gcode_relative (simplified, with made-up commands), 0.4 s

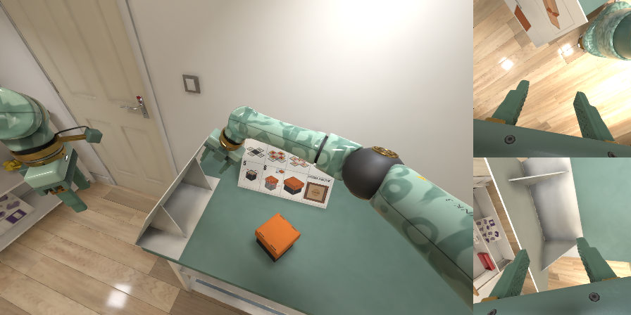R 563 76 1110, 17 47 -87, -29 -82 -50, 64. L 383 362 1181, -1 -1 -100, -90 -43 1, 60. Base. Camera 110 2 1537, 75 -1 -66, -1 -100 0

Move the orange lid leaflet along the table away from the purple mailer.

M100 (base) 16.4 60.8 1.2
